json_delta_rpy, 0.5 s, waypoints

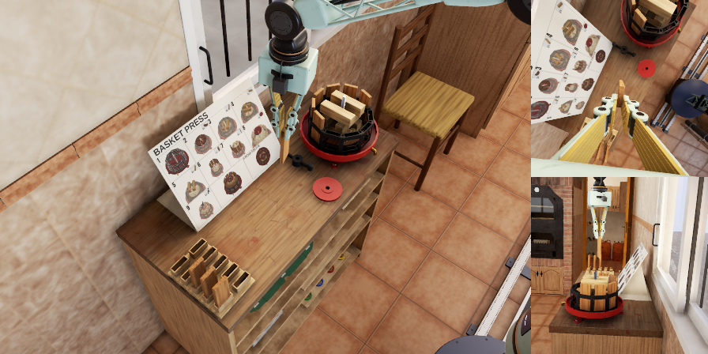R 890 138 1191, 1 2 -100, -95 -32 -1, 11. Camera 375 819 2051, 41 -47 -78, -77 -64 -1

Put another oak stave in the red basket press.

{"arm": {"position": {"x": -34.2, "y": -191.4, "z": 27.0}, "rotation": {"roll": -1.0, "pitch": 0.7, "yaw": 8.6}, "grip": 0.00}}
